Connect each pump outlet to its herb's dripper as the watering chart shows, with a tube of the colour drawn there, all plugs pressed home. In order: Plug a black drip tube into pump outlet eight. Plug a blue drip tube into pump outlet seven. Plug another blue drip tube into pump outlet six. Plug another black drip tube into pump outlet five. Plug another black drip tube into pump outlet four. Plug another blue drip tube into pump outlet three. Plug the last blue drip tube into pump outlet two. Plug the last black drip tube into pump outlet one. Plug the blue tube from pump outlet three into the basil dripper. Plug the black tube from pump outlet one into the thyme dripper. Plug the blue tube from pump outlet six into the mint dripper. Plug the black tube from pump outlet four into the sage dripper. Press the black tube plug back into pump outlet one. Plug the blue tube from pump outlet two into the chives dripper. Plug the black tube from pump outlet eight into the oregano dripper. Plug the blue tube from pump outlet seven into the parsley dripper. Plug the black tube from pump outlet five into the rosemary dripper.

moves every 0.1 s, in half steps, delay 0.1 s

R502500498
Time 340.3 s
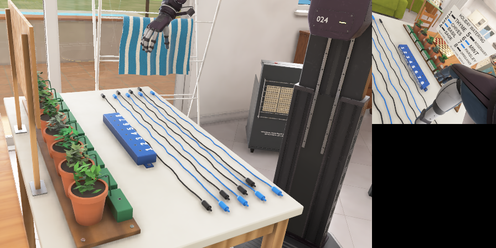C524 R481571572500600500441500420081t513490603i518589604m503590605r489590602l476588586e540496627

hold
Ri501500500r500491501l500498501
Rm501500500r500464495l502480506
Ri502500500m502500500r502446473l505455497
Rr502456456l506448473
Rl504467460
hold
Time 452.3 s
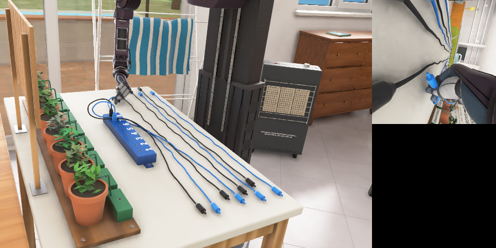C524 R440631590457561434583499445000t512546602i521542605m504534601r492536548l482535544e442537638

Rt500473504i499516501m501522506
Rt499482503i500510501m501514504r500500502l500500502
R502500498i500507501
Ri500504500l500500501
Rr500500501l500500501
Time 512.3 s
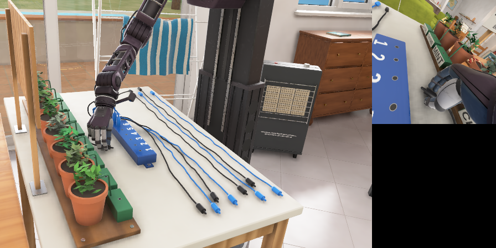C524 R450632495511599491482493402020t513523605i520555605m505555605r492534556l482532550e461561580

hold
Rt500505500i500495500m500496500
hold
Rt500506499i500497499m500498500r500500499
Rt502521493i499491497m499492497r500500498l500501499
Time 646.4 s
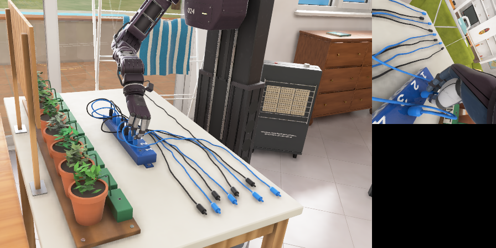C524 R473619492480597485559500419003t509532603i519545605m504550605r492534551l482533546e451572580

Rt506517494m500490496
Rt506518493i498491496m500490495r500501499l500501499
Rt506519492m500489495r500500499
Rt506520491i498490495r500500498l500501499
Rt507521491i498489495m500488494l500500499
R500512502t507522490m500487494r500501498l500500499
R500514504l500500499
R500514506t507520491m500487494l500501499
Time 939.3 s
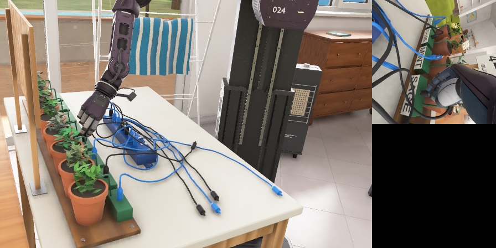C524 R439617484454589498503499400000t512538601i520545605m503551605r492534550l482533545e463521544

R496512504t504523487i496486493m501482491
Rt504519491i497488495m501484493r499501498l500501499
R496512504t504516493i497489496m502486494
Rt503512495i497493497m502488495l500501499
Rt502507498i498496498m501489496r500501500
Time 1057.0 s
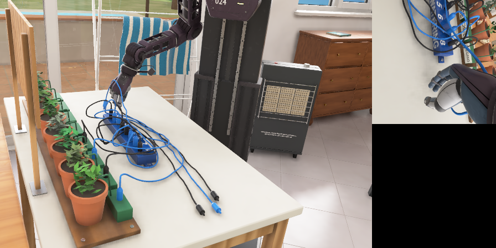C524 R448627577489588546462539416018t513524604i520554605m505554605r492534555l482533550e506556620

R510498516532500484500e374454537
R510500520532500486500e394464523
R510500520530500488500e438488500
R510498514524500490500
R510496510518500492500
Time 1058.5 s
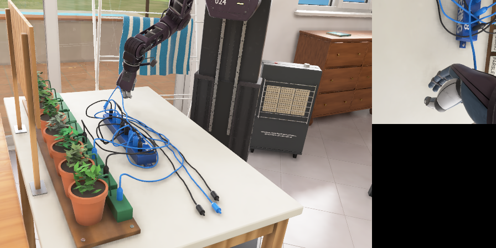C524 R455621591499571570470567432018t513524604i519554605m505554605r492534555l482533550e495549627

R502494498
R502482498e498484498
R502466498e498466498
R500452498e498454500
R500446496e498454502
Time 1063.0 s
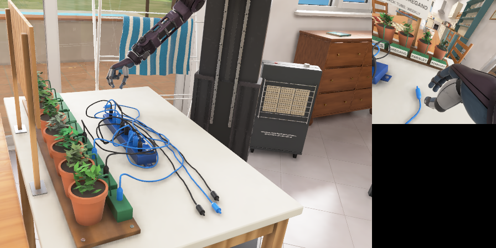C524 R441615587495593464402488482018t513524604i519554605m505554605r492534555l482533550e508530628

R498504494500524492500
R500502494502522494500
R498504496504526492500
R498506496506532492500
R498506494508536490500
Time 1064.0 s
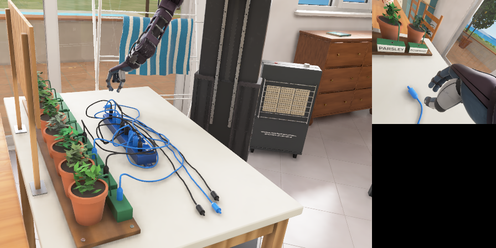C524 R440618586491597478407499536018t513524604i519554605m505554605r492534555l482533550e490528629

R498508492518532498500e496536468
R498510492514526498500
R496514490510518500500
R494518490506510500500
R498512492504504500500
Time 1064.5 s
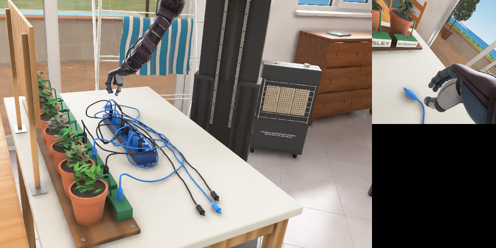C524 R439621585489599492417495556018t513524604i519554605m505554605r492534555l482533550e489536622

R500506496
hold
hold
hold
R496508488500504502500
R490516478500508502500
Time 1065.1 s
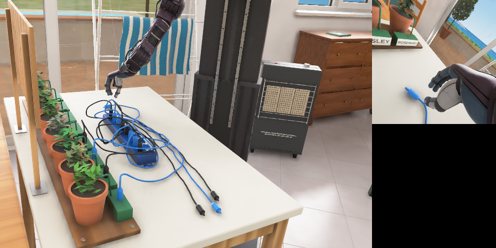C524 R438622584489599493418495557018t513524604i519554605m505554605r492534555l482533550e489539619

R486526472500512500500
R486532474500514500500
R490534480
R496532490
R500524496500502500500
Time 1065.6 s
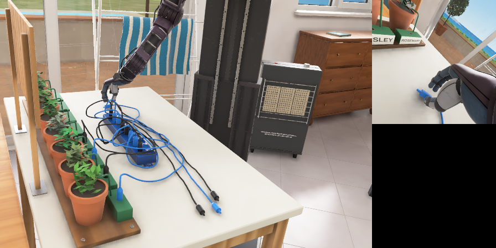C524 R435629579488599494423494564018t513524604i519554605m505554605r492534555l482533550e488545611

R502516498
hold
R502504500
Rt500499501
hold
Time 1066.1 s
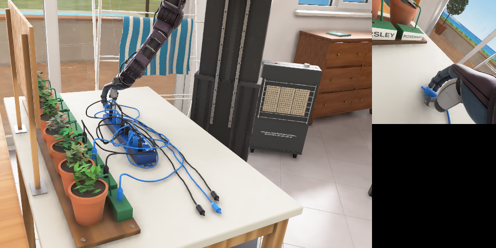C524 R435632579488599494424495564018t513525604i519554605m505554605r492534555l482533550e488546608

Rt500504500i500499500m500498500
Rt501509497i500496499m500495498r500500497l500500498
Rt501515495i499493498m499493497
Rt501514495i499493498m499493497
Rt501511497r500500498l501500498
Rr500500498
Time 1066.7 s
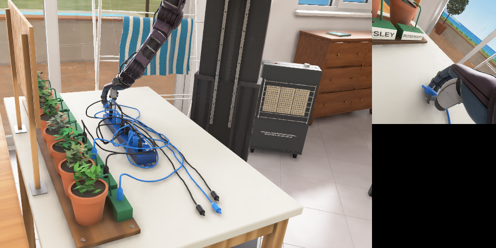C524 R435633579488599494424495564010t513529603i519552604m505551604r492534553l482533548e488547608

Rm500495499r500500498l501500498
Rm500494498r500500498l500500498
Rt500511496i500493498r500500498
R502498498
R502490500r500501498l500501498
R504476500
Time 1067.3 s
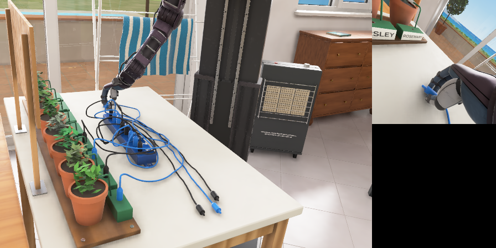C524 R435633579488599494424495564010t513529603i520551604m505551604r492534550l482533545e488547608

R506462502e498482526
R506452502e496478530
R504446504t501512496r500501499l500501499e498476532
R504456502e500480524
hold
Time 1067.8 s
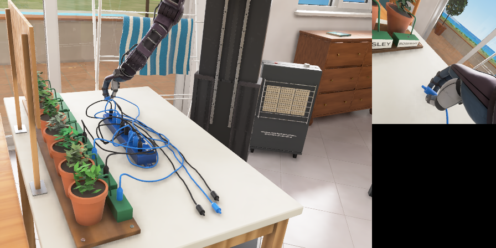C524 R436622580488599494424494564010t513529603i520551604m505551604r492535548l482535543e488541616

R502494498
hold
hold
R506474494502496502500
R512448486502492502500e516488520
R514426474500480504500e538488524
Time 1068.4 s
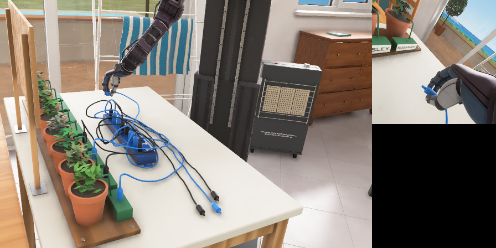C524 R436619580487599494423494564010t513529603i520551604m505551604r492535547l482535542e489540617

R508420466500470506500e540486524
R502424460502462508500e532486518
R496434456502460510500e514486514
R492446454502460510500e506490510
R492456452502462512500e502494508
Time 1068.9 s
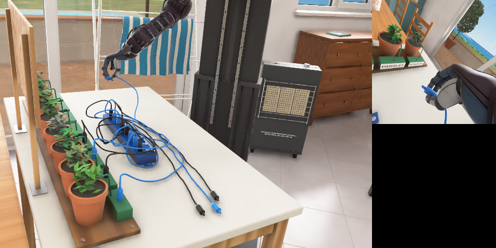C524 R438601572484598492410489542010t513529603i520551604m505551604r492535547l482535542e496537622

R496464454502462512500e494492508
R500468454504462512500e482488510
R500472456504462512500
R502476456504462512500
R504480458506462512500
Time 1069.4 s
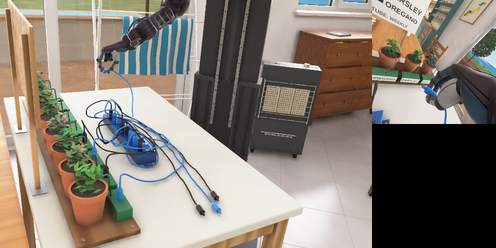C524 R436591561478597488403479510010t513529603i520551604m505551604r492535547l482535542e493534624

R506482458506464512500
R506484458506464512500e464486504
R510486458508464512500
R512486460510462512500
R512486462510464512500
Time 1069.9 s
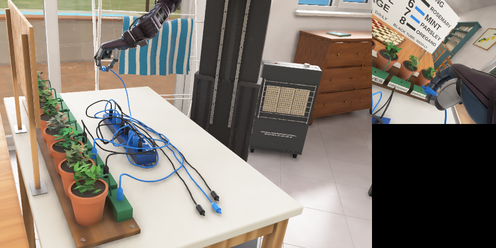C524 R437587550471595486408469475010t513529603i520551604m505551604r492535547l482535542e484531625

R514486462510464512500
R516486462512464512500
R520488464512464512500e456484496
R522486464512464512500
R522488464514464510500
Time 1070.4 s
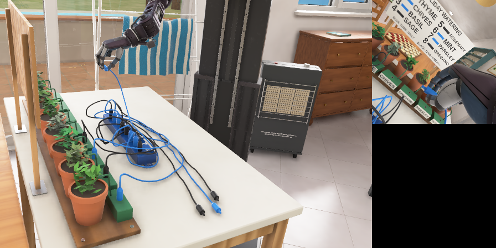C524 R440583542466593485423464448010t513529603i520551604m505551604r492535547l482535542e477529625

R524486462516464510500
R526486460516464510500
R528486458514464510500
R528488458514464508500
R530488456516464508500
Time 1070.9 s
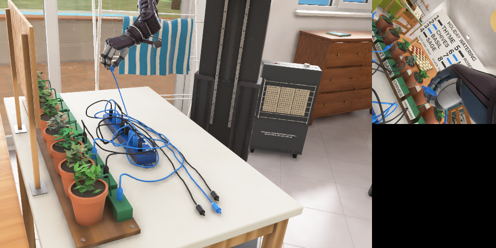C524 R446580533462592486447466423010t513529603i520551604m505551604r492535547l482535542e466526621

R532488454516466508500e440492458
R534486454516466508500e444494452
R534486452518466508500
R536488448518464506500
R540488442518464506500t502512496i498494498m500494498r499501500
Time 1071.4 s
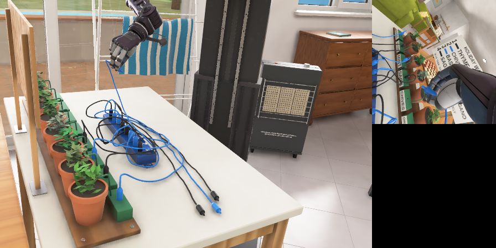C524 R454577522460591487475475406010t513529603i520551604m505551604r492535547l482535542e453525610

R540488438518466506500
R539486428518466504500
R537486418518464504500
R525486408516466502500
R515486404514470502500e477506398
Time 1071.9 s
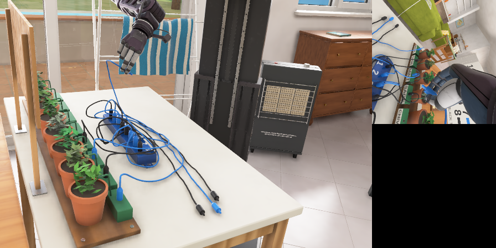C524 R464574503458590489509492401010t514529603i519551604m505550604r491536547l482535542e444531586

R503486410512476502500
R497488426510482500500
R498492456504488498500
hold
hold
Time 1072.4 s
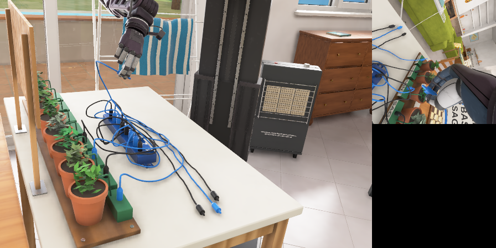C524 R464571486459591489526500403010t514529603i519551604m505550604r491536547l482535542e441531571

hold
hold
hold
R502504498
R502518500e498516500
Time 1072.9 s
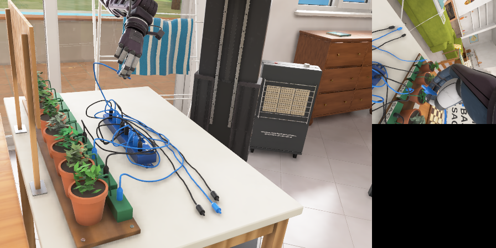C524 R464571486460591489526499403010t514529603i519551604m505550604r491536547l482535542e442531571

R502534500t500513496e498534498
R502548500e500548500
R502554500e502550500
R502558500e502550502
R502552500e500548500
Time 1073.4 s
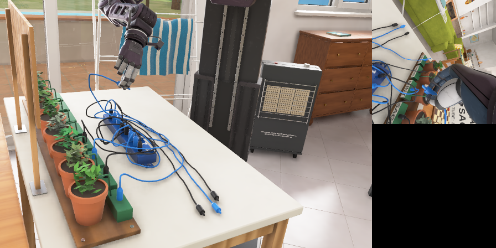C524 R464580486460591489526499403009t513529604i519551604m505551604r491536547l482535542e442540571

R502540500e498544498
R502520500e496528498
hold
hold
hold
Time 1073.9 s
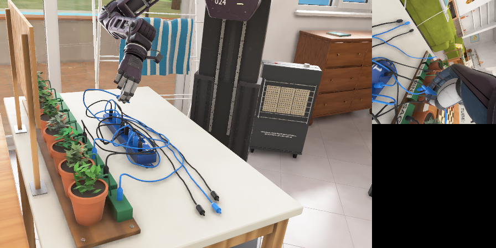C524 R464589486460591489526500403009t513529604i519551604m505551604r491536547l482535542e441548571

hold
hold
hold
R484500510496500508500
R464500520492498516500
R452500532486496526500
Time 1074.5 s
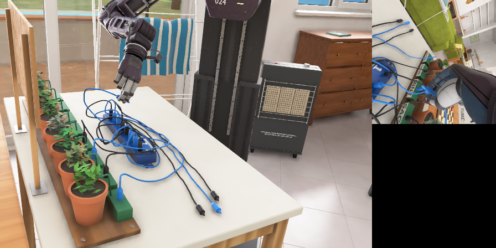C524 R463589486458590488526499403009t513529604i519551604m505551604r491536547l482535542e441548572

R452500536484494530500
R460502536482492534500
R468502532484490534500
R472504530484488534500
R474504528484488534500
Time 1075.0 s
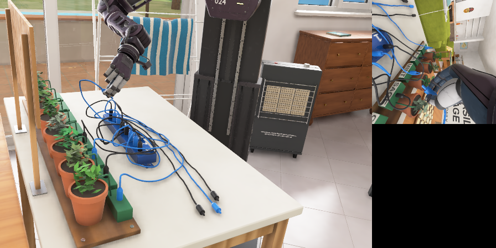C524 R450588495437572472533493406009t513529604i519551604m505551604r491536547l482535542e438541587

R474506526486486534500
R476508524486484532500
R476510520486482530500
R474510518488480530500
R474512514488478530500e504490524
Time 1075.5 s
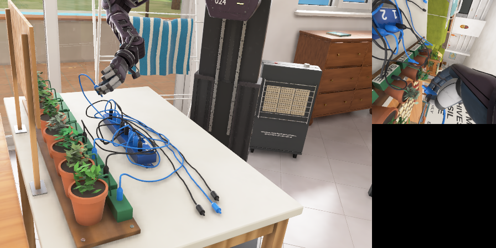C524 R443589501425549455548492413009t513529604i519551604m505551604r491536547l482535542e440538596

R472514512488476528500t499513495
R470518508488474526500
R468522508490474524500
R468526508490472522500
R466530506490470522500
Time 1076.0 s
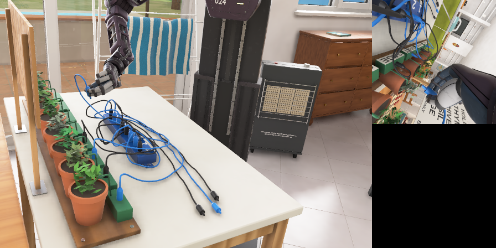C524 R435593503429526435567497426009t512529604i519551604m505551604r491536547l482535542e441537598

R464538506488470522500
R464544508488470520500
R472548512490476514500
R480546512494482510500
R488542508498490504500
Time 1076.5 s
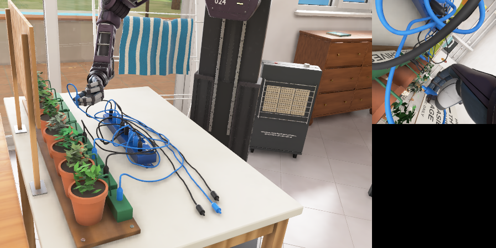C524 R427603505443509418582503443009t512529604i519551604m505551605r491536547l482535542e440542589

R492532506
R496520502
Rt501512496m500493497
hold
hold
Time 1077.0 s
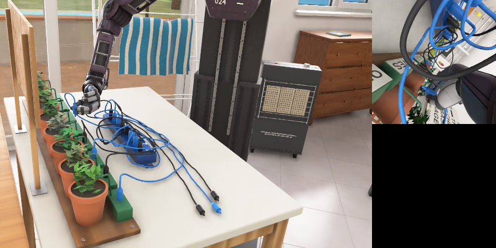C524 R425609506446508416584503446009t512529604i519551604m505551604r491536547l482535542e442545587

R500508500500500494500
R500518498500500490500
R502526498500500492500
R502530498
R502528500
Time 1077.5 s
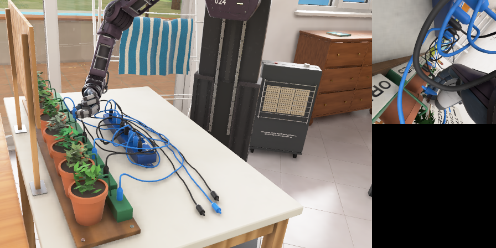C524 R425614506446510416584499446010t512529604i519551604m506551604r491536547l482535542e444549584

R502524498
R502516500
R502510500
hold
hold
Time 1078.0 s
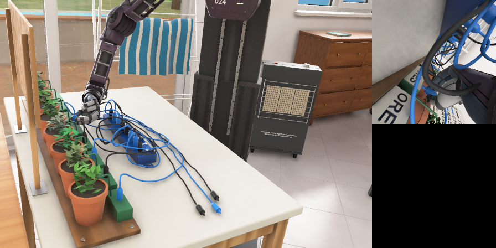C524 R425618506446511416584499446010t512529604i519551604m506551604r491536547l482535542e446552581

hold
R502500500
R504500502t502513496i500494499
R504502502
R502502500
R502504498
R502506498
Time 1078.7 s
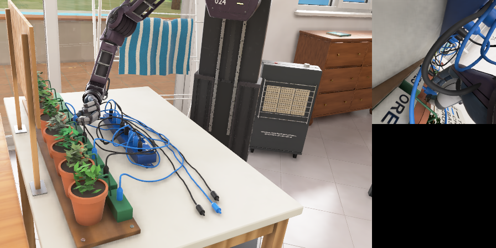C524 R425618506446511416584499446010t513529604i520551605m506551604r491536547l482535542e447553581

R502506500
R502504500
R502506500
R502506500
R502508502
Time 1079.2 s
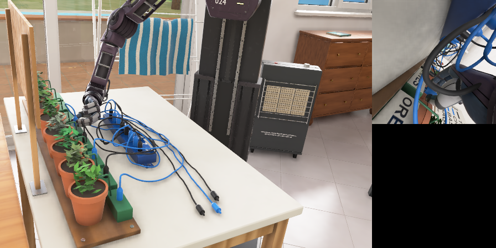C524 R425620506446510416584499446009t512529604i520551605m506551604r491536547l482535542e448554580

hold
R502506500
hold
R502504500500500500500
hold
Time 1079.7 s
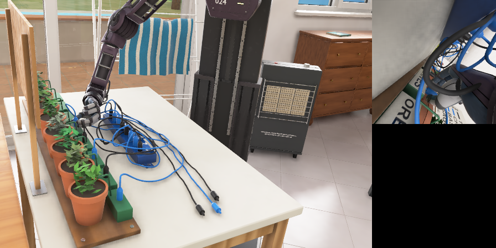C524 R425620506446511416584499446009t512529604i520551605m506551604r491536547l482535542e448554579

hold
Rt502507498i499497499m500496499
R502500500t499500500i500499500m500499500
Rt500498500i500502500m500502500
R502498500500500498500t500497500i500503500m500503500
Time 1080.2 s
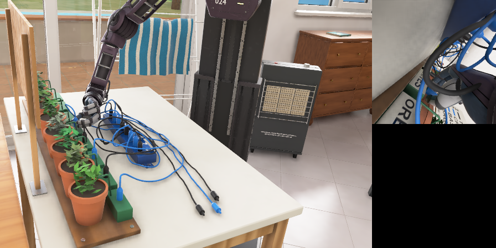C524 R425620506446511416584499446011t512528604i519552605m506551605r491536547l482535542e448554579

R502494500512498492500
R502488500524498486500m500501500
R500484500530498480500t500499500r500500501l500499501
R502486500532500478500t501499500r500500503l500498504
R502486498534504478500t501498500i501500500m500501500r500499503l500499503
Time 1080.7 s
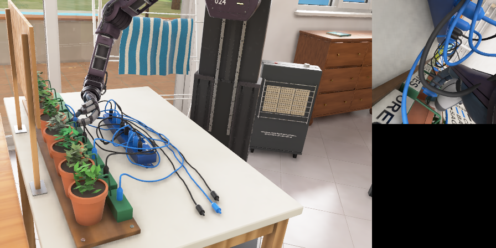C524 R425619507449530419584499446016t512526604i519554605m506554605r491536548l482534543e442547583

R502486496534506480500r500498506l501499505
R502486496532510480500
R502486496530512478500
R502488496528516478500m499500500r500500502l500500501
R502488496526520478500l500500501
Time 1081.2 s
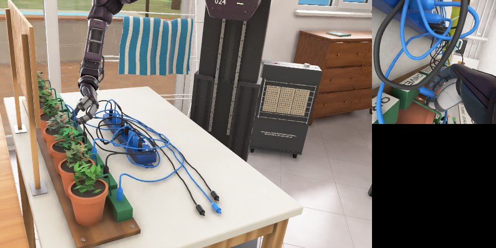C524 R425617507452562438579499438019t513524604i520554605m506555605r491534554l482533549e433533584

R502488496524522478500l500500501
R502490496524524478500e496488508
R502490494522526478500
R504492496518526480500
R504494494516526480500
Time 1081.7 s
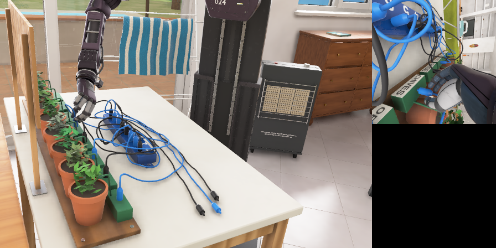C524 R425615506455581462564499423018t513524604i520554605m505555605r491534555l482533550e433531586

R504496496514526480500
R502496496514526480500
R500496496512528480500
R500498496512530480500
R500498496510530478500
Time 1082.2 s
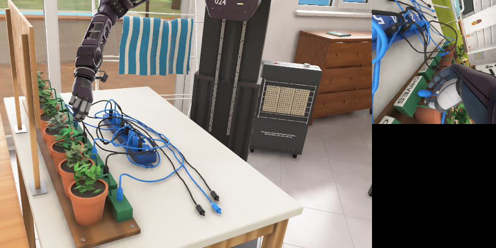C524 R425615506463591480546499411019t513524604i520554605m505555605r491534555l482533550e438539590

R500498496508526482500
R500498498506520486500
hold
hold
R502498498
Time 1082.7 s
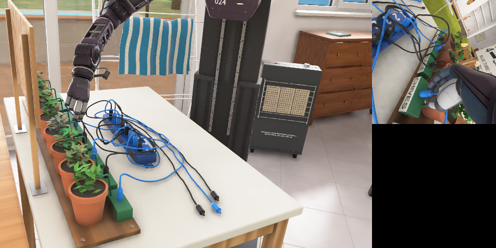C524 R425615506472596491530500405019t513524604i520554605m505555605r491534555l482533550e441543590

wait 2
R500500498t500504500i500495500m500496500
R496500498
Ri500495500m500496500
Rt500503500i500496500m500496500
R504500500t500503500m500496500
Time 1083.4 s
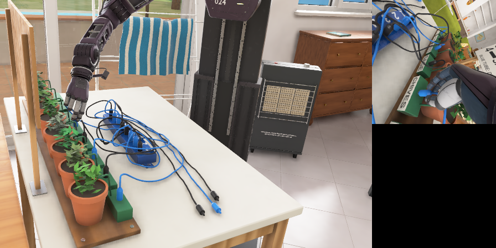C524 R424615506472596491530500405010t513528604i520550605m505551605r491534555l482533550e441543589

Rt500503500i499500499
R506502502t500503499i499497499m500499499
R506504502t501505499i499496499m500499499r500500499l500500499
R504508502t501505498i499494499m500498499r500500498
R504510502i499496499l500500498
